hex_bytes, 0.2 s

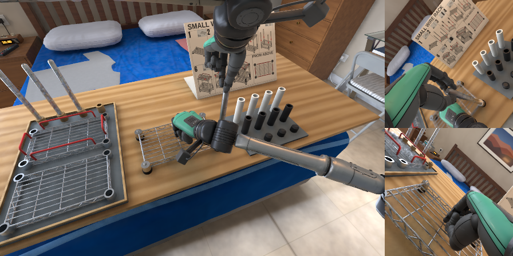R -53 451 389, -25 92 31, -59 -40 70, 0, tips 21 44 80, 17 51 125, 6 44 74, -10 40 66, -22 38 60. L 77 239 366, -2 100 0, -1 0 -100, 6, tips 15 -36 125, 26 -58 126, 6 -55 125, -10 -40 59, -21 -39 54. Base. Head 6 39. Camera 684, -1 73 68, 100 1 0

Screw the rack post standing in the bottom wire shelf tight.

800800800800800800FFF8008008008008008008008008008008008008008008007F67F480C81D7FDD13FFF8008008008008008008008008008017F57ED800800800800800800800800
